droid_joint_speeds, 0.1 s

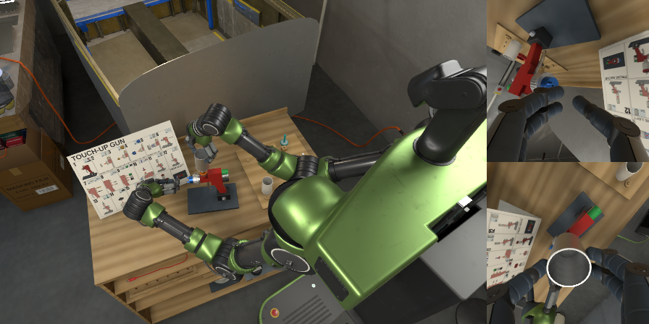R joints -43 47 81 -12 -85 -167, 596 223 1207, 7 2 -100, -89 -44 -7, 44, tips 0 -31 145, 12 30 146, -12 31 146. L joints 32 21 88 44 -75 -155, 633 344 1075, 27 -80 -54, 86 45 -25, 11, tips 0 15 146, 12 -13 146, -12 -13 147. Torso joints 736. Base. Camera -84 457 2066, 52 -32 -79, -53 -85 -1

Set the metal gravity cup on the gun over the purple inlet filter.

[-0.02, -0.15, 0.20, -0.05, 0.08, 0.01, 0.77, 0.000, 0.000, 0.000, 0.000, 0.000, 0.000, 0.000, 0.000, 0.000, 0.00, 0.00, 0.00, 0.00, 0.00, 0.00, 0.91, 0.000, 0.000, 0.000, 0.000, 0.000, 0.000, 0.000, 0.000, 0.000, 0.000, 0.000, 0.000, 0.00]
